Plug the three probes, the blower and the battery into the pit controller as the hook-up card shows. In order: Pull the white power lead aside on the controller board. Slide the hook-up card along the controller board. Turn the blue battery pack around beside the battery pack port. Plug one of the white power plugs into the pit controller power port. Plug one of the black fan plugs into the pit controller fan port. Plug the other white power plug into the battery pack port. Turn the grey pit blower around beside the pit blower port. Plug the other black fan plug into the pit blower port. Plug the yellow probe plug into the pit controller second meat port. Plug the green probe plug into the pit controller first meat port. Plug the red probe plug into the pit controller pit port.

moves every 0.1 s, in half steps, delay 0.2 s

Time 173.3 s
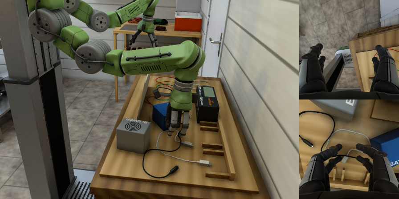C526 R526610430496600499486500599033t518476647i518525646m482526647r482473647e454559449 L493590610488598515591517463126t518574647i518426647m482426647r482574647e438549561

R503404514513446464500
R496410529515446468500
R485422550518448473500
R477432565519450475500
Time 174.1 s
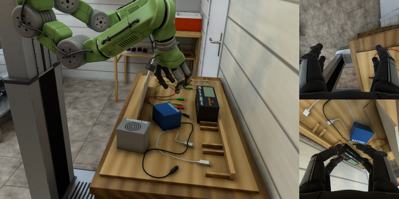C526 R522577449527591531423501564033t518476647i518525646m482525647r482475647e441556451 L493590610488598515591517463126t518574647i518426647m482426647r482574647e438549561

R468470592518458500500
R465482596514462506500
R463492599510464511500
R461498600506466513500
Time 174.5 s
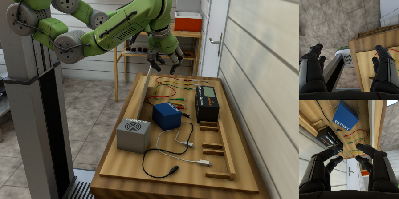C526 R516570468517586549408496538033t518476647i518525646m482525647r482475647e439552453 L493590610488598515591517463126t518574647i518426647m482426647r482574647e438549561

R462500593504468513500
R467500581504472513500
R476500559503480510500
R483500538503488505500
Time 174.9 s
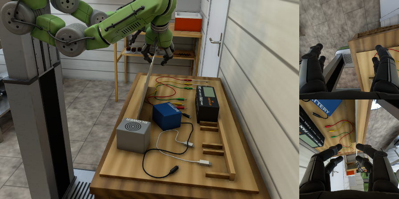C526 R508569487497585553402487516033t518476647i518525646m482525647r482475647e439547457 L493590610488598515591517463126t518574647i518426647m482426647r482574647e438549561

R490500516
hold
R497500499500500500500
hold
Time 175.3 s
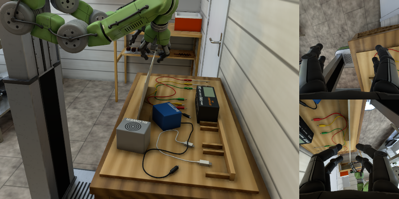C526 R506569493492584554402484511033t518476647i518525646m482525647r482475647e439546459 L493591610488598515591517463126t518574647i518426647m482426647r482574647e438549561

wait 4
R499498498
hold
R499500498
hold
hold
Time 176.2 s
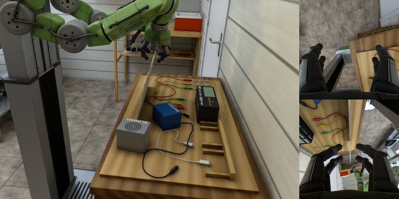C526 R506570493492584554402484511033t518476647i518525646m482525647r482475647e440546459 L493590610488598515591517463126t518574647i518426647m482426647r482574647e438549561

R496510500t500503500i500498500m500497500r500503500
R491526500t500506500i500495500m500494500r500505500
R487546500r500505500
R485558501500498500500t500505500i500495500m500494500r500505500
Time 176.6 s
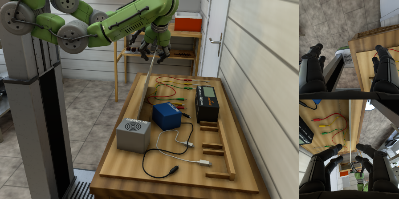C526 R506572493492584554402484511029t518478647i518523646m482523647r482477647e439548459 L493591610488598515591517463126t518574647i518426647m482426647r482574647e438549561

R487552502i500495500r500505500
R489538501t500503499i500497499m500495499r500504499
R493518499t500507497i500491497m500490496r500510496
Rt500501500i500499500m500499500r500501500
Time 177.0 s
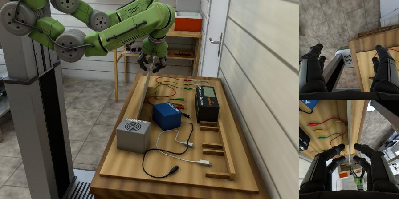C526 R504582493492584554402484510018t518483647i518518646m482517647r482483647e436555459 L493590610488598515591517463126t518574647i518426647m482426647r482574647e438549561

Rt500498501
Rr500496502
Rt500502501i500500501m500499501r500501501 L498498501
Rt500505500i500496500m500495500r500504500 L500498509
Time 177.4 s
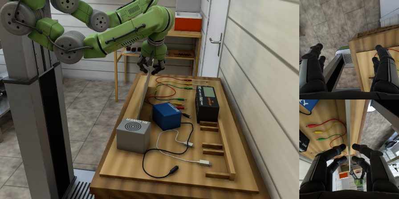C526 R503583493492584553402484510016t518484647i518516646m482515647r482485646e436555459 L493591610488598515591517463126t518574647i518426647m482426647r482574647e438549561

Rt500506500i500496500r500505500 L502498521
R498500501t500506500i500495500m500494500r500505500 L504500543
R498498501t500505500i500496500m500495500r500505500 L506500566
R498492501t500506500i500496500m500495500r500505500 L509498585
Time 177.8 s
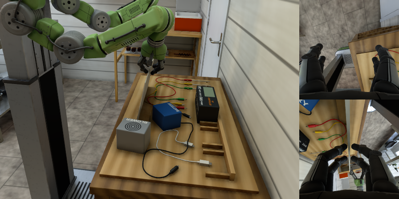C526 R503583493492584553402484510007t518490647i518513646m482511647r482489647e436555459 L494591615488598515591517463126t518574647i518426647m482426647r482574647e440549563

R496486500500502500500i500495500m500499500r500505500 L509498598
R481488503t500501499r500505500 L509498603
R465490506t500503499i500499500m500497499r500502499 L508498601
R453494508t500511495i500489495m500485493r500512494 L508496592
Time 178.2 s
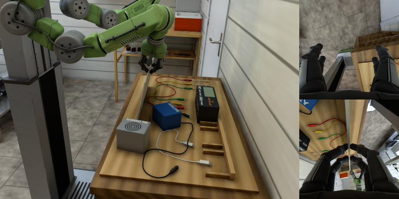C526 R503582493492584554402484511000t519493648i518509647m482510648r482493647e435555459 L496591634488598514591517463126t518574647i518426647m482426647r482574647e449548574

R445496510500502500500t500519491i500479489m500475487r500521488e449500501 L506496578
R440498510t500523487i500473484m500468481r500527484 L504496556
R442500509i500475485m500467480r500524485 L501498533
R452500506m500467481r500522486 L500498513
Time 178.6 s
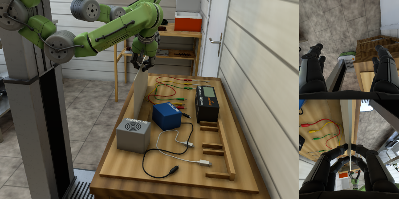C526 R492581495493584553402485512000t518493647i518506646m482510648r482497645e424555459 L498591651488598514591517463126t518574647i518426647m482426647r482574647e456546585

R464500505
R480498501r500521487
hold
L497498499
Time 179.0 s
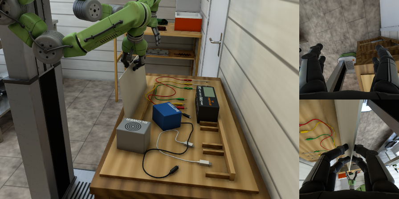C526 R485581497493585553402485511000t518493647i518507646m482510648r482497645e418556458 L498591653488598515591517463126t518574647i518426647m482426647r482574647e456545586

hold
hold
hold
hold
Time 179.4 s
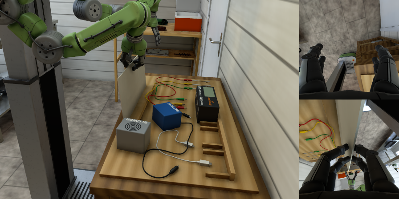C526 R485581497493584553402484511000t518494647i518507646m482509648r482497645e418556458 L498591653488598515591517463126t518574647i518426647m482426647r482574647e456546586

hold
L496496497
L496496496
hold
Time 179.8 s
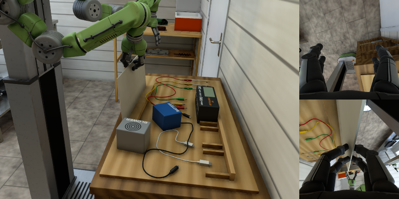C526 R485581497493584553402484512000t518494647i518507646m482509648r482496645e418556458 L498590653488598515591517463126t518574647i518426647m482426647r482574647e456546586

Ri500474484m500467480r500522488
hold
hold
hold
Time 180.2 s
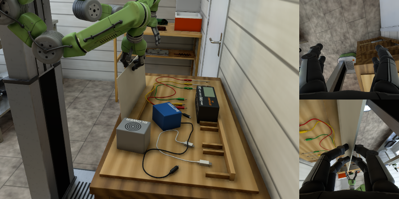C526 R485581497493584553402484512000t518494647i518507646m482509648r482496646e418556458 L498590652488598515591517463126t518574647i518426647m482426647r482574647e456546586

R496490500
R494482501
R487478506
R479480515i500473483r500524485
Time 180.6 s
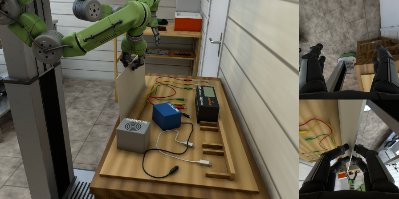C526 R485580497493584553402484512000t519495647i518508646m482508647r482495646e418555458 L498590652488598515591517463126t518574647i518426647m482426647r482574647e456546586

R469486522
R463486525
R468490521
R475492517
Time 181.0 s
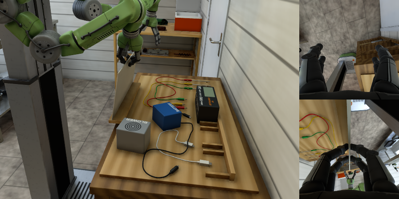C526 R480577501493584553402484512000t519494647i518507646m482507647r482494646e414556458 L498590652488598515591517463126t518574647i518426647m482426647r482574647e456546586

R484496508
hold
hold
hold
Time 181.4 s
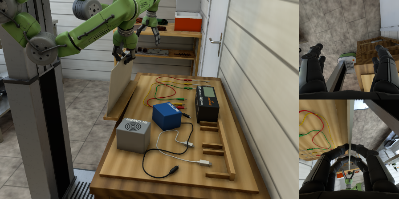C526 R477577504493584553402484512000t519494647i518507646m482507647r482494646e412557457 L498590652488598515591517463126t518574647i518426647m482426647r482574647e456546586

hold
R500496509
R505496524
R513496547
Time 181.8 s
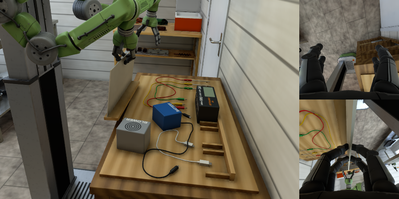C526 R477577504493584553402484512000t519494647i518507646m482507647r482494646e413557457 L498590652488598515591517463126t518574647i518426647m482426647r482574647e456546586

R520496566
R524496580
R525496586
R525496590
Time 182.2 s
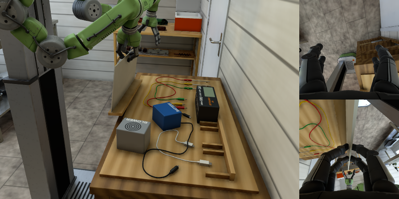C526 R481577517492584553402484512000t519494647i518507646m482507647r482494646e422561460 L498590652488598515591517463126t518574647i518426647m482426647r482574647e456546586

R525494590
R524494589
R526494588
R526496588
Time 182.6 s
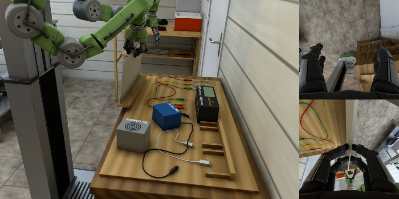C526 R487577536492584553402483511000t519494647i518507646m482507647r482494646e434562468 L498590652488598515591517463126t518574647i518426647m482426647r482574647e456546586

R526494588
R525494586
R524494580
R521496563
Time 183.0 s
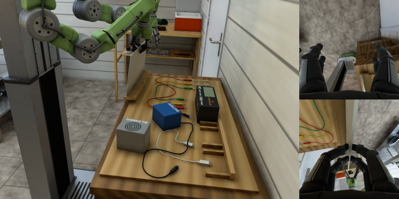C526 R492578555492584553402483511000t519494647i518507646m482507647r482494646e443560479 L498590652488598515591517463126t518574647i518426647m482426647r482574647e456546586

R518496549
R518500540
R520504535
R517506529
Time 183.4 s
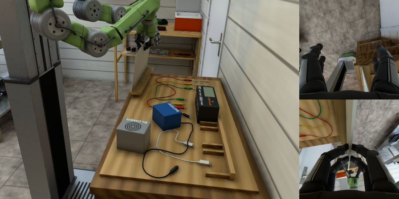C526 R496578567492584553402483511000t519494647i518507646m482507647r482494646e449557486 L498590653488598515591517463126t518574647i518426647m482426647r482574647e456546586

R514508524
R508512512
R503512501
R498512496
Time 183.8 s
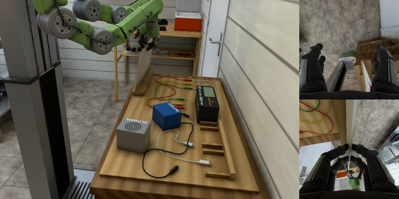C526 R500581573492584554402484512000t519494647i518507646m482507647r482494646e452557490 L498590652488598515591517463126t518574647i518426647m482426647r482574647e456546586

R496514497
hold
R495512498
hold
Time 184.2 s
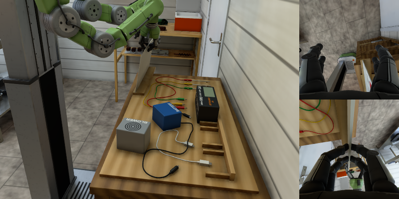C526 R500582573493584554402484512000t519494647i518507645m482506647r482494646e452559490 L498590652488598515591517463126t518574647i518426647m482426647r482574647e456546586

hold
hold
R495504498t500511495i500486494m500484492r500514494
R498490496t501500500i500499500m500499500r500501500
R502466495t500499500i500501500m500501500r500499500
